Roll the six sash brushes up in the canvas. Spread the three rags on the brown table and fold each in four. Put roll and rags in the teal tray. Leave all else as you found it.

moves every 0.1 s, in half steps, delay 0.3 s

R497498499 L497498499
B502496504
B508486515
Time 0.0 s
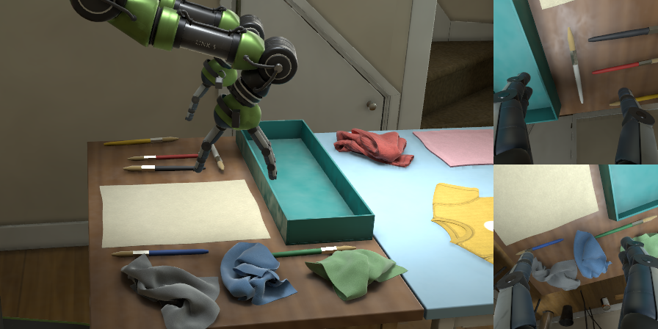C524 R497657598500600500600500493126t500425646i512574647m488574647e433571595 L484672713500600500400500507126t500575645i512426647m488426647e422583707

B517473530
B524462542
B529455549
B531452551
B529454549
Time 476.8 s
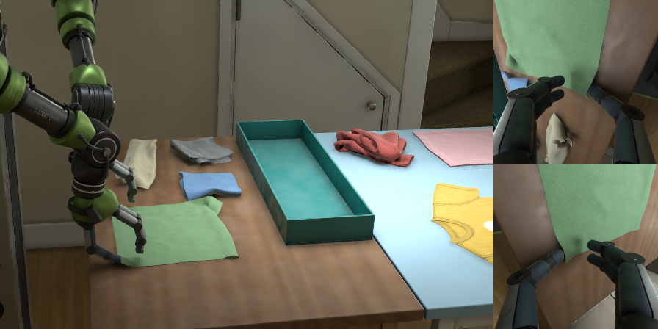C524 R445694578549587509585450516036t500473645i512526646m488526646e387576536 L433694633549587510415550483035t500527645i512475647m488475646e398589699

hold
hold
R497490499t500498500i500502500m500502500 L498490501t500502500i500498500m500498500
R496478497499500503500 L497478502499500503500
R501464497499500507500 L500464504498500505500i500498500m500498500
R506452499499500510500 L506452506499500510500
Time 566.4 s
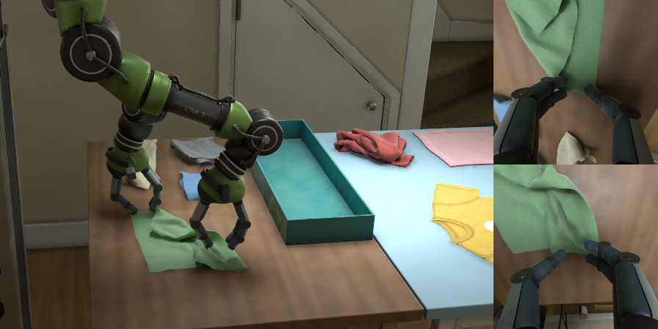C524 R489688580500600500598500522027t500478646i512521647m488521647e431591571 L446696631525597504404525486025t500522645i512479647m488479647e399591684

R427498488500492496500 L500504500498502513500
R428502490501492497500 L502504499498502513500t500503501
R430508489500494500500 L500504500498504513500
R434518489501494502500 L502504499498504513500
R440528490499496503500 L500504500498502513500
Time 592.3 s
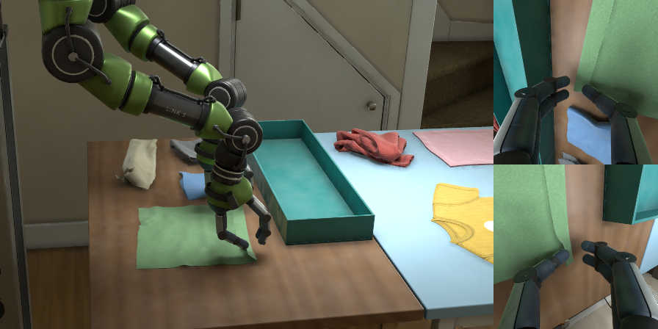C524 R506692589541591508589458517018t500482645i512516646m488517646e425591570 L498692641542591508411542483018t500518645i512483646m488483647e423589670

R474492494498500505500 L472490495499500507500
R453488490499502510500i500505500 L455488493499502510500
R440484488498502513500 L442486491498502513500
R432486485498502517500 L435486491497502515500
R430488486498502517500 L432488490498502517500
R429490485496504518500 L431490488496502518500
R429492485496504518500 L431494488496504518500
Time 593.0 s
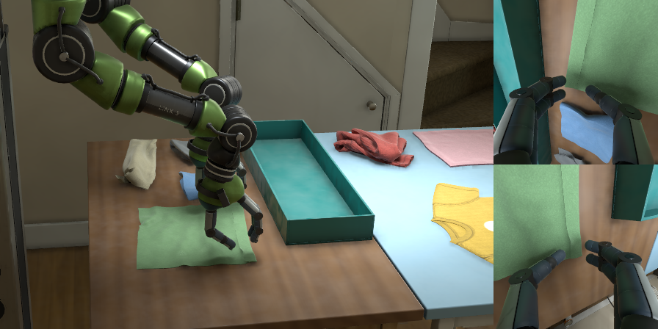C524 R498690587535593507592464517030t500476645i512522647m488523646e419591568 L490690640536593507408536483029t500524645i512477646m488477647e417590672

R431494484498504517500 L431494488496504518500
R428498483498502517500 L431496488498504517500
R428500483498502517500 L431498488498504517500
R428502483496504518500 L431502491496502518500
R431504484496504518500 L432506490496504518500
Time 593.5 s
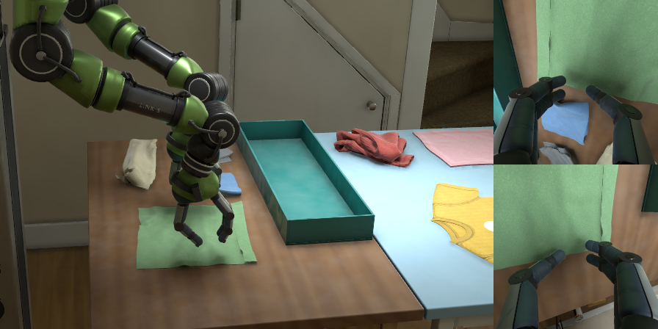C524 R482688583522597504596477515030t500476645i512523647m488523646e411590566 L474688637523597504404523484030t500524645i512477646m488477647e411591675

R431508484496504518500 L434510489496504518500
R432516485496502518500 L434516489496504518500
R434522484496502518500 L439522489496502518500
R447526488497502515500 L452526493497500515500
R463524491499502510500 L468524495498500513500
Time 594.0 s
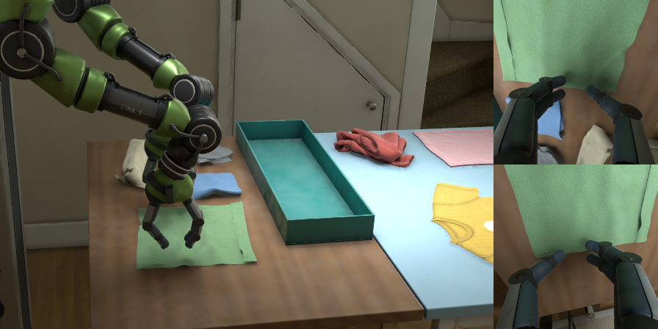C524 R466689580509600502599491513030t500476645i512523647m488523646e405589565 L459689634509600502401510487030t500524645i512477646m488477647e407591677

R482516496 L482516496
R493508499499500503500
hold
L498500501
hold
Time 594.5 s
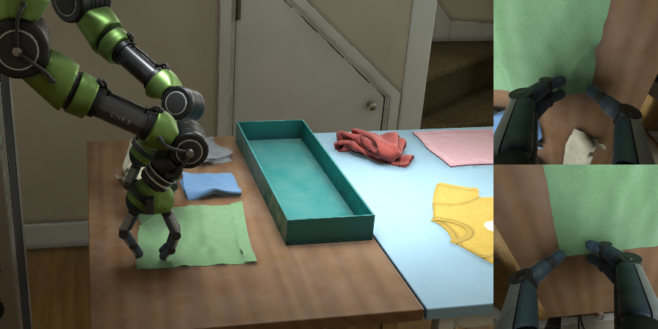C524 R457694577500600500599500512030t500476645i512523647m488523646e405589566 L451694633500600500401500487030t500524645i512477646m488477647e408591676

hold
R498506501 L499506503
R498514501 L500514504
R498518501 L500518504
R498516501 L502516503
R498510501 L499510503
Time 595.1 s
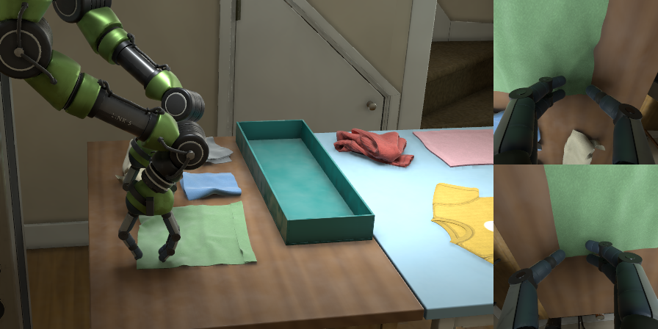C524 R457695577500600500599500512030t500476645i512523647m488523646e406589566 L450695633500600500401500487030t500524645i512477646m488477647e409591675

L498506501
R498502501
Rt500500501
Ri500501501 Lm500499501
Lm500498501
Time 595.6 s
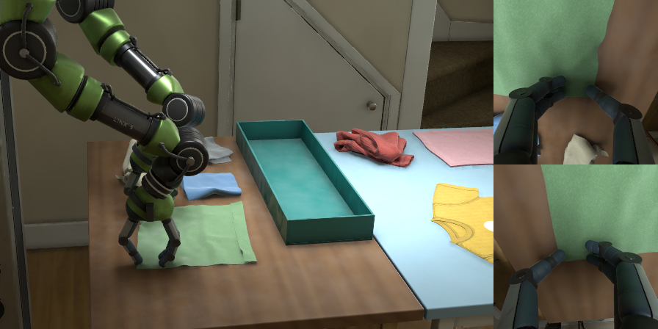C524 R457697578500600500599500512030t500476645i512522646m488523646e407589566 L451697633500600500401500487029t500524645i512477646m488478646e410591675

R498502501m500501501
Rt500505500i500497500m500497501 Lt500496500i500503501m500502501
Ri500495500m500496500 Lt500495500i500504500m500504500
Rt500506500m500495500 Lt500495500i500505500
Rt500506500i500495500m500495500 Lt500495500i500505500m500504500
Rt500506500i500495500m500495500 Lt500495500i500505500m500504500
Rt500506500i500495500m500495500 Lt500495500i500504500m500504501
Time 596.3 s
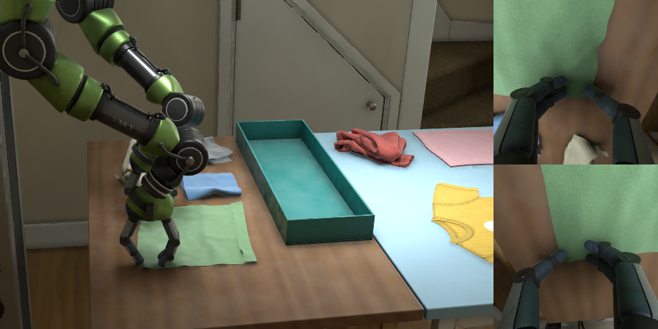C524 R457697578500600500599500512025t500479646i512520647m488521647e407589566 L451697633500600500401500487025t500521645i512479647m488479646e410591675

Rt500506500i500495500m500495500 Lt500495500i500505500m500504501
Rt500506500i500495500m500496500 Lt500495500m500504500
Rt500506500i500495500m500496500 Lt500495500i500505500m500504500
Rt500506500i500495500m500496500 Lt500495500i500505500m500504500
Rt500506500i500495500m500495500 Lt500495500i500505500m500504501
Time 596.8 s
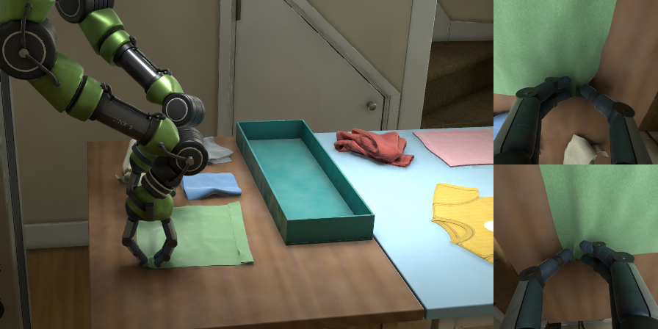C524 R457697578500600500599500512008t500488646i512513647m488513646e407590566 L451697633500600500401500487011t500514646i512486646m488485646e410591674

Rt500506500i500494500m500495500 Lt500495500i500505500m500504501
Rt500506500i500494500m500495500 Lt500495500i500505500m500504500
Rt500502499i500496499m500495500 Lt500494500i500505500m500505500
Ri500498499m500495500 Lt500493499i500506500m500506500
Rm500494499 Lt500498499i500506500m500501500
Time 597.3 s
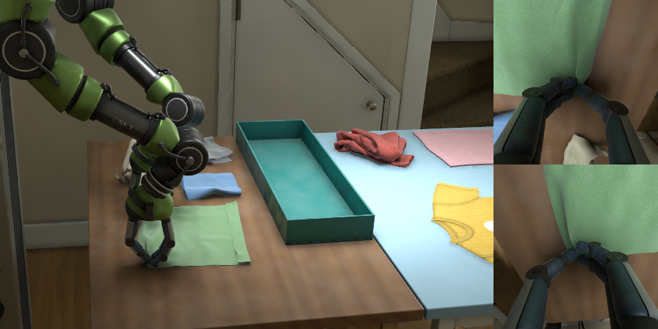C524 R457697578500600500599500512000t500494647i512509648m488508647e407589566 L451697633500600500401500487000t500508646i512492647m488491647e410591674

Rt500507497i500494498m500497498 Lt500494497i500504498m500505498
Rt500512495i500491497m500494497 Lt500488494i500507496m500509496
Rt500517492i500487495m500491495 Lt500483492i500510494m500512495
Lt500483492i500511495m500512495
hold
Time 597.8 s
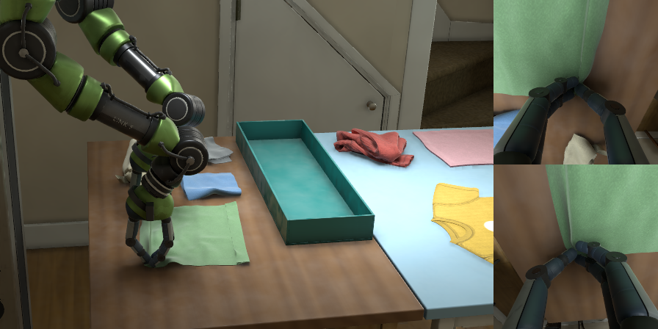C524 R457697578500600500599500512000t500494646i512508647m488504647e407590566 L451697633500600500401500487000t500507647i512496647m488492647e410591675

hold
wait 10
R500492500501500497500 L499494503501502497500
R500480500500500496500 L501482502502502495500
R505462502501500493500 L504464503502500492500
R508448502500500488500 L508448502500500488500
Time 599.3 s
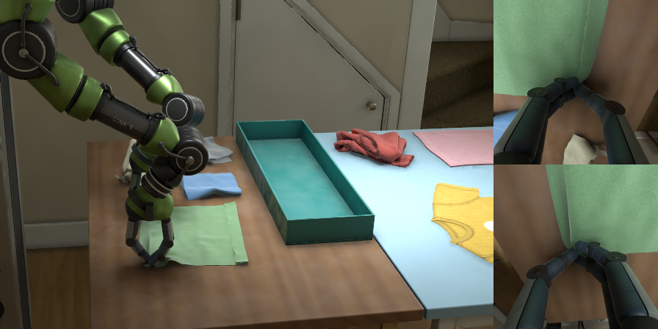C524 R457697578500600500599500512000t500495646i512508647m488504646e407589566 L451697633500600500401500487000t500505646i512496647m488493647e410591675

R514440504503500485500 L509442504501500486500
R516440505502500483500 L514442504503500485500
R521442504502500483500 L518444504503498485500
R525444504502498483500i500486494 L523444503502498483500
R528444505504498482500 L525444504502500483500
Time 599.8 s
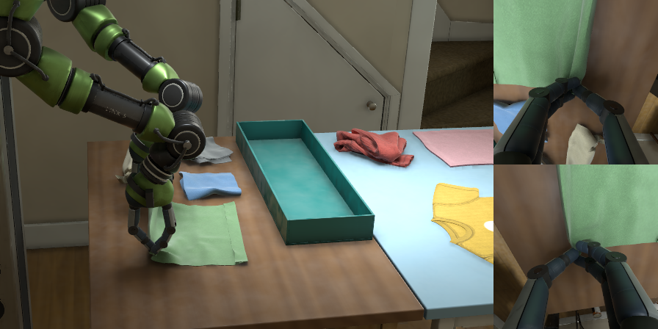C524 R459687578508600501599492512000t500496646i512509648m488502646e398587564 L453688634508600501401508488000t500504646i512498646m488493647e402591680

R531446506504498482500 L525446504504500482500
R532446505504500482500 L528448505504498482500
R533448506501500481500 L528448505504498482500
R533448506501498481500 L531448506503498480500
R535450505503498480500 L531450506503498480500
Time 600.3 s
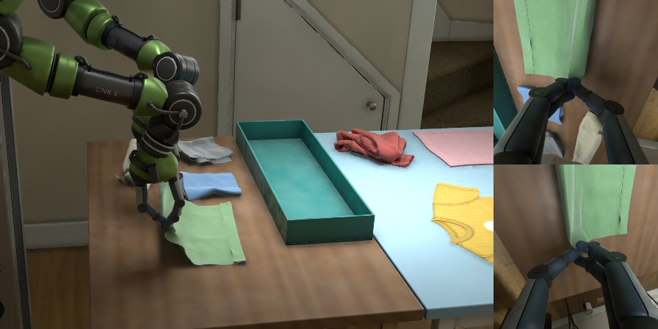C524 R466675579521598503597479513000t500496646i512509648m488502646e392585562 L458675635521598503403521488000t500504646i512498646m488493647e397591684

R538450506504498482500 L531452506504498482500
R538452506504498482500 L533452506504498482500
R536452507504498482500 L535452505504498482500
R538452506503498480500 L536452507503498480500
R538452506503498480500 L535452505503498480500
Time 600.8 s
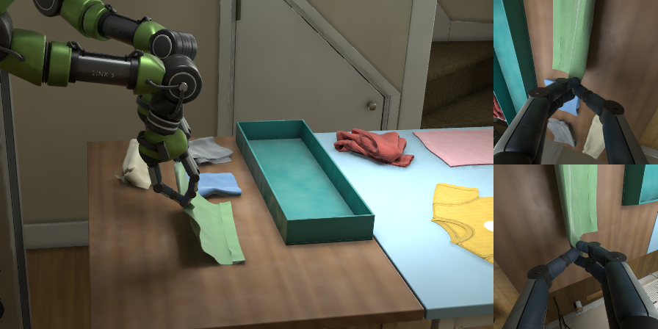C524 R474663581535594505593465513000t500496646i512509648m488502646e390584562 L466664636534594505407535487000t500504646i512498646m488493647e394591686

R541454507502498483500 L535452505504498482500
R541454507502498483500 L536452507504498482500
R542454509502498483500 L536454507504498482500
R541456507504498482500 L536454507502498483500
R541456507504498482500 L538454506502498483500
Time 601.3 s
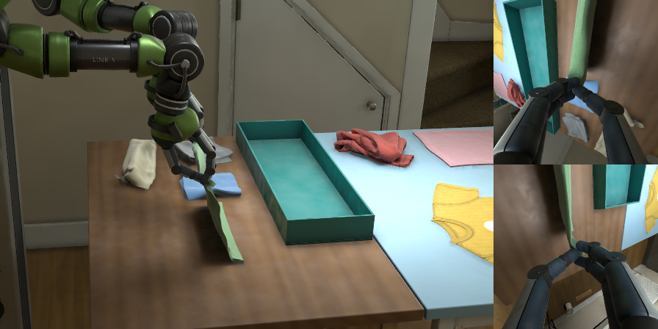C524 R483652582547588508587452514000t500497646i512509648m488503646e389584562 L474653637547588508413548486000t500504646i512498646m488493647e394590686

R542456506502498483500 L538454506502498483500
R543454508502498483500 L538456506505498484500
R543454508503498485500 L538456506505498484500
R542456509503498485500 L538456506503496485500
R535464505502498487500 L533462506502498487500
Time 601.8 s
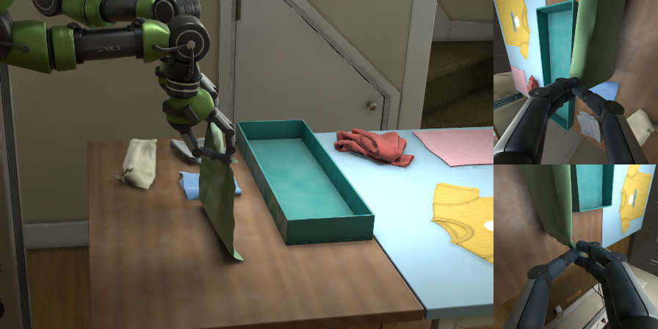C524 R493642584558581510579441514000t500497646i512509648m488503646e391584562 L483642639558581510420559486000t500503646i512498646m488493647e395591685

R525472504 L525472504501498490500
R515484503 L514484504
R505492502501500497500
hold
hold
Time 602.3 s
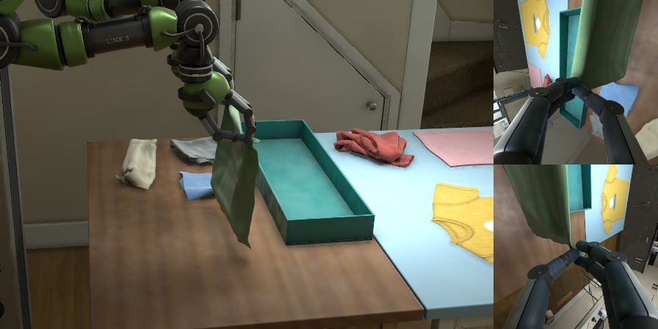C524 R502634585565575512573434514000t500497646i512509648m488503646e394586563 L491634640565575512427566486000t500503646i512498646m488493647e397591684

hold
hold
hold
hold
hold
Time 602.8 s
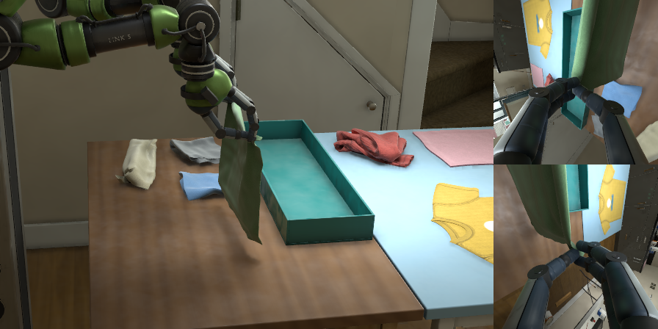C524 R502633585566574513573433514000t500497645i512509648m488503646e394586563 L491634640566574513427567486000t500503646i512498646m488493647e397591684

hold
hold
hold
hold
hold
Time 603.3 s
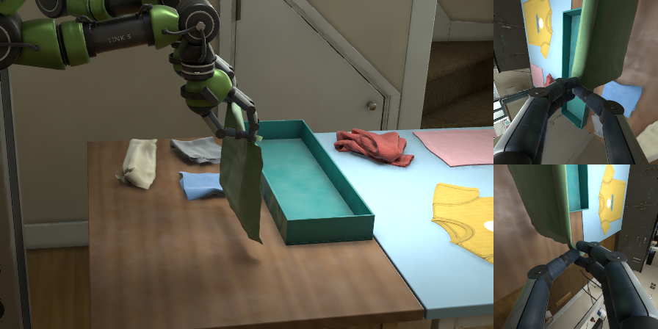C524 R502633585566574513573433514000t500497645i512509648m488502646e394586563 L491634640566574513427567486000t500503646i512498646m488493647e397591684

hold
hold
hold
hold
hold
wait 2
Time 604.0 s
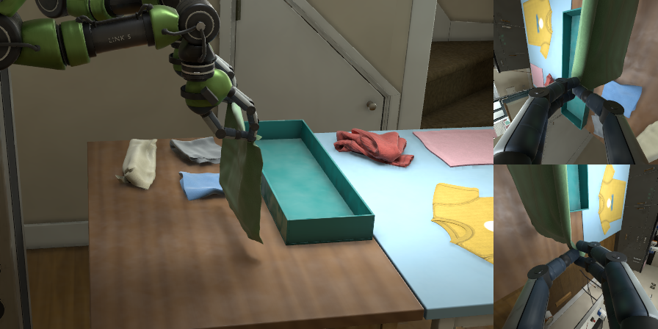C524 R502633585566574513573433514000t500497645i512509648m488502645e394586563 L491634640566574513427567486000t500503646i512498646m488493647e397591684

hold
hold
hold
hold
hold
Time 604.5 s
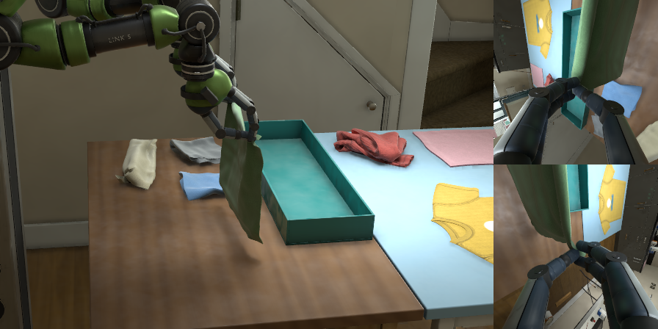C524 R502633585566574513573433514000t500497645i512509648m488502645e394586563 L491634640566574513427567486000t500503646i512498646m488493647e397591684

hold
hold
hold
hold
hold
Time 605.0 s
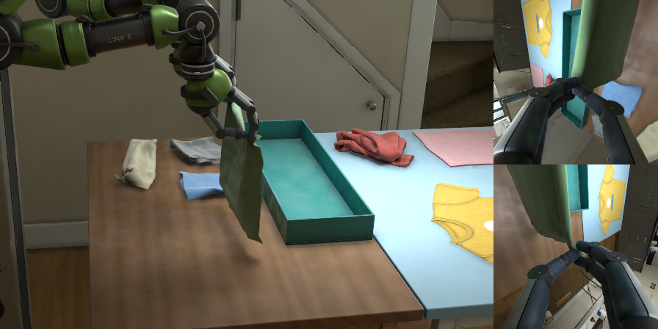C524 R502633585566574513573433514000t500497645i512509648m488502645e394586563 L491634640566574513427567486000t500503646i512498646m488493647e397591684

hold
hold
hold
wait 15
R500500500 L500500500
R504510503 L503510501
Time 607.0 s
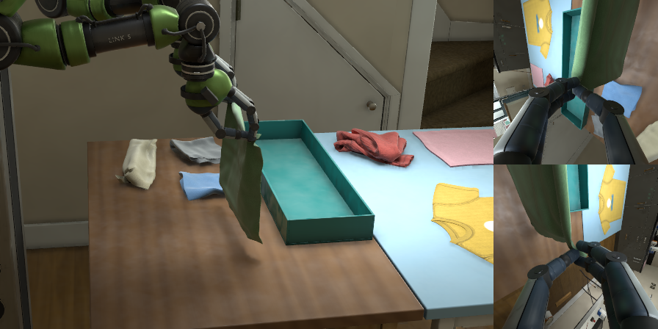C524 R502633585566574513573433514000t500497645i512509648m488502645e394586563 L491634640566574513427567486000t500503646i512498646m488493647e397591684

R508520502 L508520502
R511528503 L510528501
R508530502499500503500 L510528501499500503500
R505532502 L505530502
R503530501499500503500 L504532503499500503500
R500530500499500503500 L498532501499500503500
R496530500498500505500 L496530500500500504500
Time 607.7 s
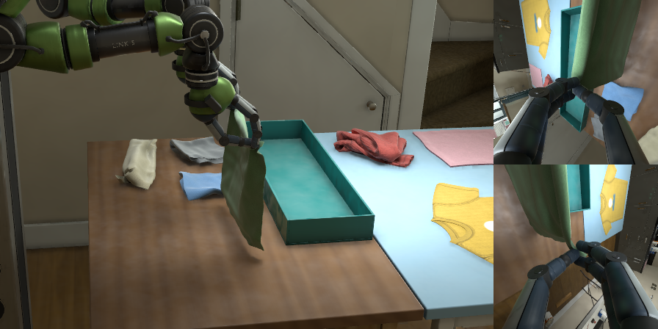C524 R504639586565575513573434514000t500497645i512509648m488502645e396587564 L493639640565575513426566486000t500503646i512498646m488493647e398591683

R490526499 L490526499
R486522499500500504500 L486522499499500503500
R479522496500500504500 L477522497497500504500
R474526494498500505500 L473526497498500505500
R469530494498500505500 L469530494498500505500
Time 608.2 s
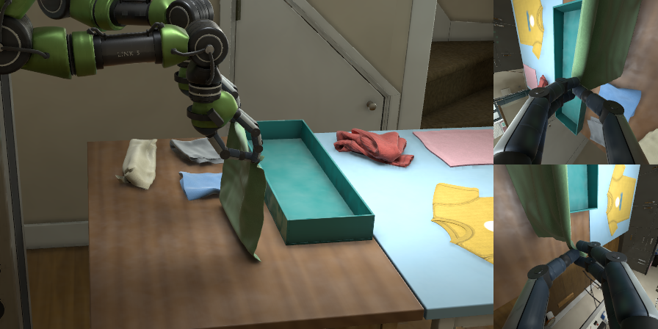C524 R504645586563577512575436514000t500497645i512509648m488502645e398587564 L493645641563576513425564485000t500503646i512498646m488493647e398591682

R469532494498500505500 L469532494498500505500
R469532494 L469532494498500505500
R469532494498500505500 L469532494498500505500
R468532495498500505500 L469532494498500505500
R470530496498500505500 L469532494498500505500
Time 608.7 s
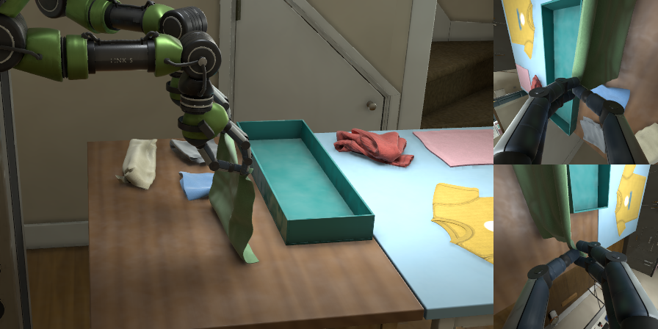C524 R498652584560579511578439515000t500497645i512509648m488502645e394586563 L487652639560579512422561485000t500503646i512498646m488493647e396591684

R469532494498500505500 L470532496498502505500
R469532494498500505500 L470532496498502505500
R469532494500500504500 L469532494498500505500
R469532494500500504500 L471532493498500505500
R469532494498500505500 L469532494498500505500
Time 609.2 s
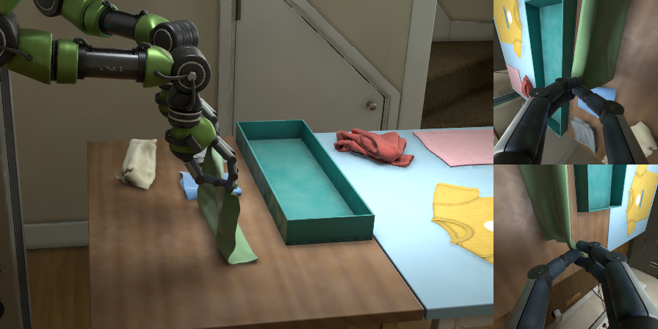C524 R491659583557582511580442515000t500497645i512509648m488502645e391585562 L481660638557582511420558484000t500503646i512498646m488493647e395591686

R470532496498500505500 L470532496498500505500
R470532496498500505500 L469532494498500505500
R469532494498500505500 L469532494498500505500
R469532494498498505500 L469532494498500505500
R471530493500498504500 L470532496498500505500
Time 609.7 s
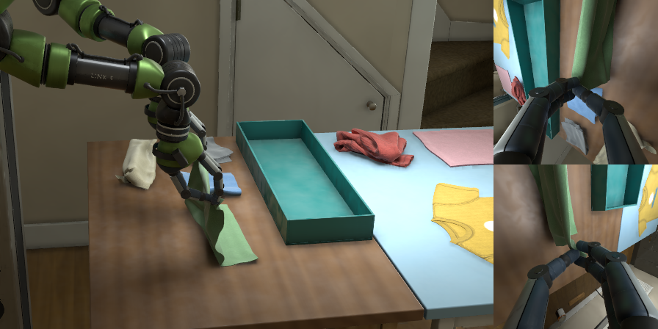C524 R485667582554584510582446516000t500497645i512509648m488502645e389584562 L474667637553584510418554484000t500503646i512498646m488493647e394590687

R469532494500500504500 L469532494498500505500
R469530494500500504500 L469530494498500505500
R469532494498500505500 L469530494498500505500
R469530494498500505500 L469530494
R469532494498500505500 L469532494500500504500
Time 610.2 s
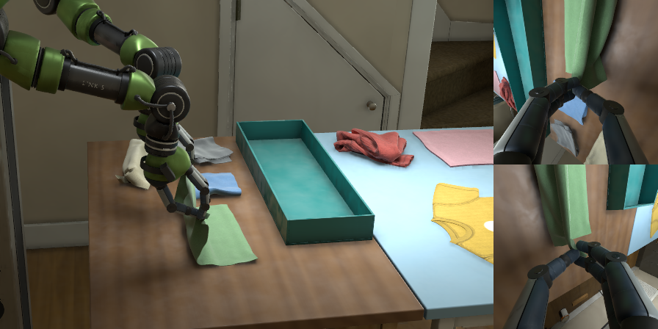C524 R479673581551586510584448516000t500497645i512509648m488502645e388583562 L468674636550586510416551483000t500503646i512498646m488493647e394590688

R469530494 L469532494498500505500
R469530494498500505500 L469530494498500505500
R469530494 L469530494498500505500
R467530494498500505500 L469530494
R467530494 L468530493498500505500
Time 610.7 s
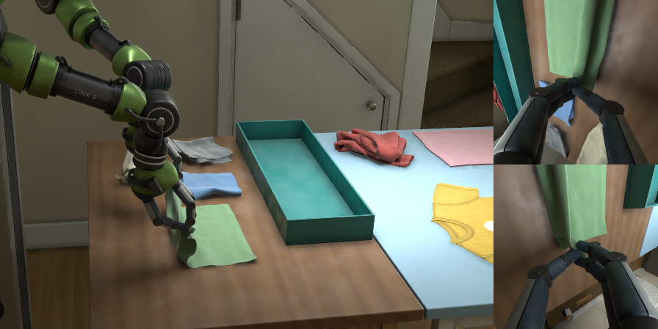C524 R471681579547588509586452517000t500497645i512509648m488502645e386582561 L460682634547588509414548483000t500503646i512498646m488493647e394590689

R467528494500500504500 L467530494
R467528494500500504500 L467528494498500505500
R467528494 L465528495
R467526494499500503500 L465526495
R464524493499500503500 L465524495499502503500
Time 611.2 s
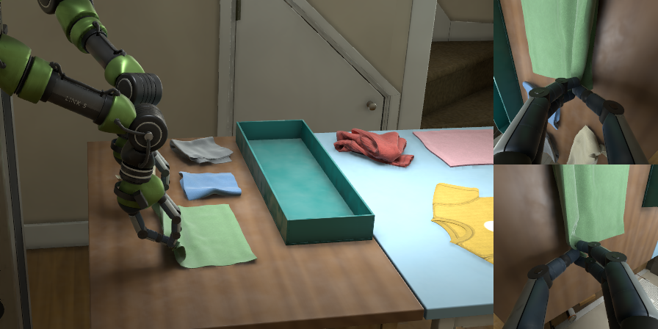C524 R464688578544589509588455517000t500497645i512509648m488502645e385582561 L453688633544589509412545483000t500503645i512498646m488493647e396590689

R464522493499500503500 L465522495
R468518495499500503500 L469518494499500503500
R475512496 L475512496
R485506497 L485506497
hold
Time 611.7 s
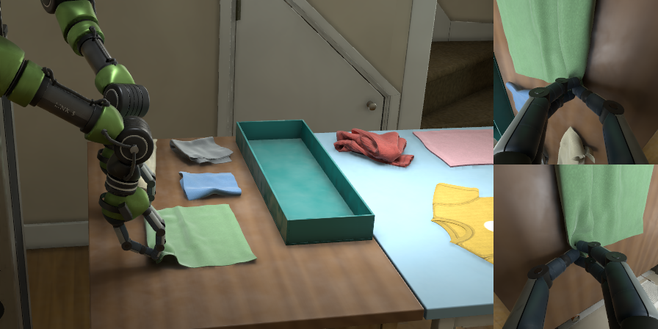C524 R456694576542590508589457517000t500497645i512509648m488502645e383581560 L445694631542590508411543483000t500503645i512498646m488493647e397590690

hold
hold
hold
hold
L500500500
R503500501
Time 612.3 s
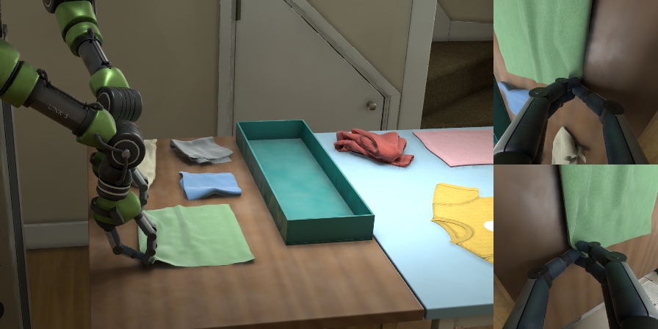C524 R454695576541591508589458517000t500497645i512509648m488502645e383581560 L443695631542591508411542483000t500503645i512498646m488493647e397590690

hold
hold
hold
hold
L500500500
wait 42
R498496501498500505500 L500494500498500505500
R498490501498500513500 L500488500498500513500
R500480500497500523500 L500482500497500523500
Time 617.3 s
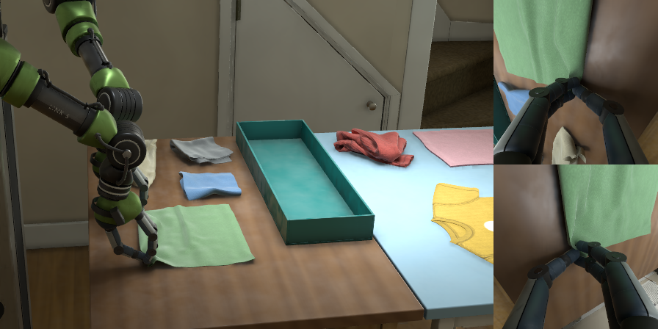C524 R454695576541591508589458517000t500497645i512509648m488502645e383581560 L443695631542591508411542483000t500503645i512498646m488493647e397590690

R499476498494500531500 L498478501494500531500
R497476499492500534500 L498476501492500534500
R498478501493500536500 L498478501493500536500
R498482501493500536500 L499480498493500536500
R500484500494500538500 L499484498493500536500
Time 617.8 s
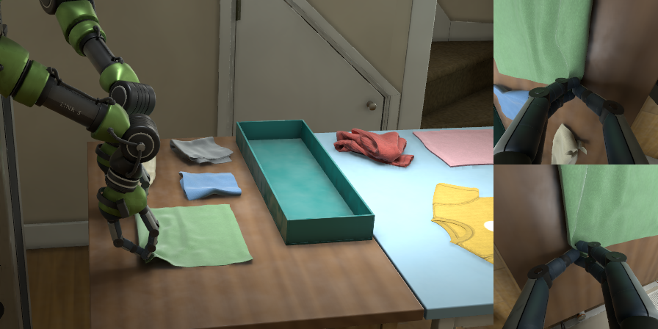C524 R453691576525597505595474518000t500497645i512509648m488502645e387583562 L442692631525597505405526481000t500503645i512498646m488493647e396590688

R499486498492500539500 L499486498493500536500
R497488499493500536500 L499488498495500535500
R498492501493500532500 L498492501494500531500
R498494501495500524500 L498494501497500523500
R498496501496500514500 L498496501499500514500
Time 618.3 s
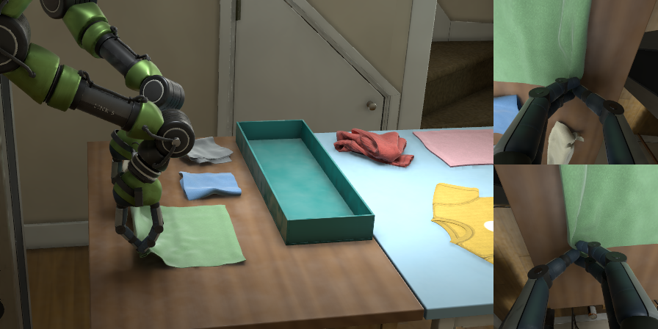C524 R452688575497600500598503519000t500497645i512509648m488502645e399587564 L441688630497600499402497481000t500503645i512498646m488493647e401591681

hold
hold
hold
hold
hold
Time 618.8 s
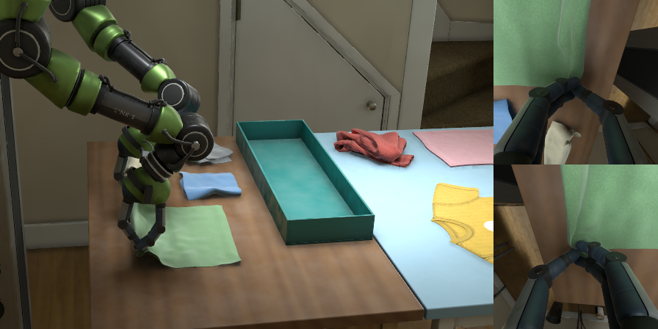C524 R452687575486599497597514519000t500497645i512509648m488502645e405589565 L441687630486599498403486481000t500503645i512498646m488493647e405591678

hold
hold
hold
hold
hold
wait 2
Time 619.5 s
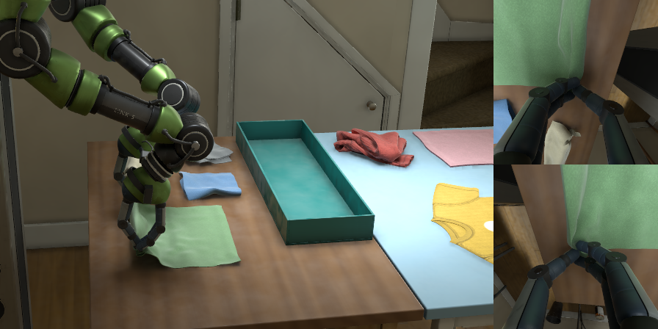C524 R452687575487599497597514519000t500497645i512509648m488502645e405589565 L441687630486599498403486481000t500503645i512498646m488493647e405591678

hold
hold
hold
hold
hold
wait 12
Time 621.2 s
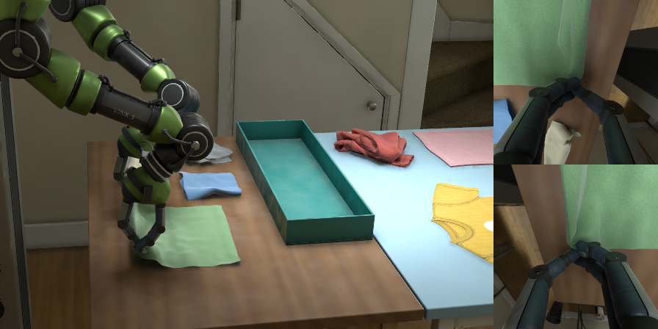C524 R452687575487599497597514519000t500497645i512509648m488502645e405589565 L441687630486599498403486481000t500503645i512498646m488493647e405591678

hold
hold
hold
hold
hold
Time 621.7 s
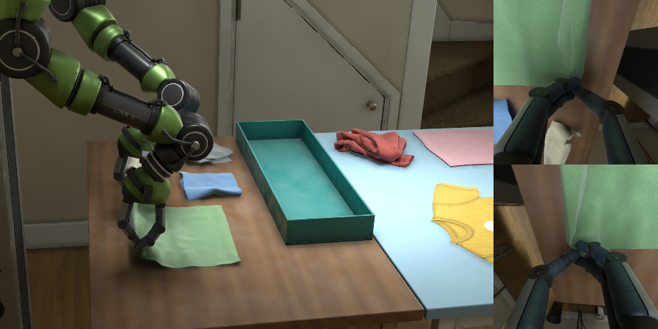C524 R452687575487599497597514519000t500497645i512509648m488502645e405589565 L441687630486599498403486481000t500503645i512498646m488493647e405591678

hold
hold
hold
hold
hold
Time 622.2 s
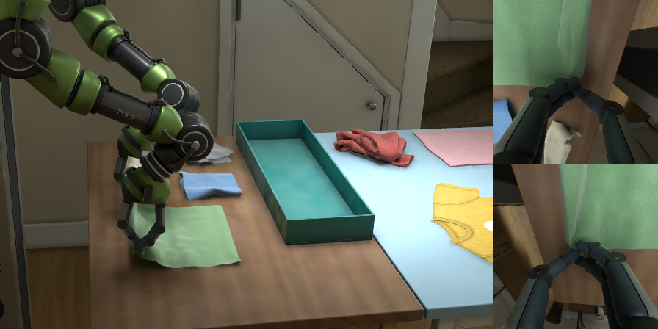C524 R452687575487599497597514519000t500497645i512509648m488502645e405589565 L441687630486599498403486481000t500503645i512498646m488493647e405591678

hold
hold
hold
hold
hold
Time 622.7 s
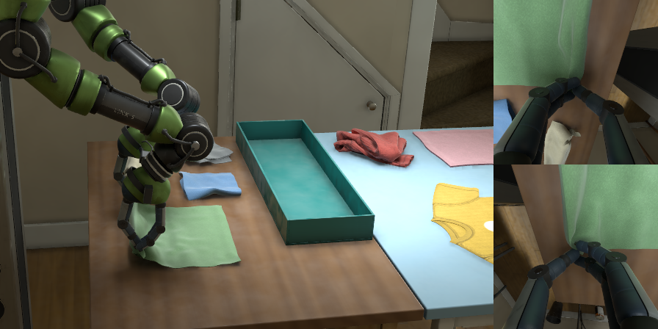C524 R452687575487599497597514519000t500497645i512509648m488502645e405589565 L441687630486599498403486481000t500503645i512498646m488493647e405591678

hold
hold
hold
hold
hold
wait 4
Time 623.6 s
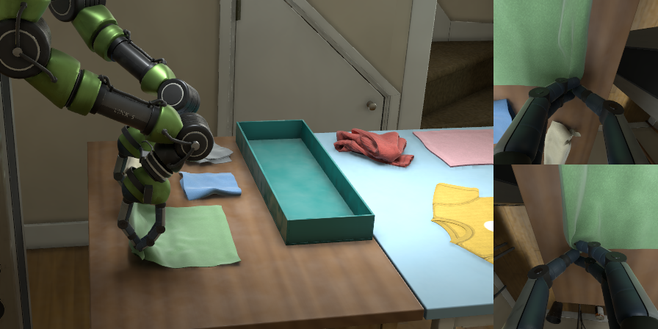C524 R452687575487599497597514519000t500497645i512509648m488502645e405589565 L441687630486599498403486481000t500503645i512498646m488493647e405591678

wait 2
R500502500 L497504499
R497506499 L497506499
R497510499 L497510499
R497514499 L498514501
R498516501 L498516501
R498516501 L498516501
R498516501 L498516501
R500516500 L500516500499500498500
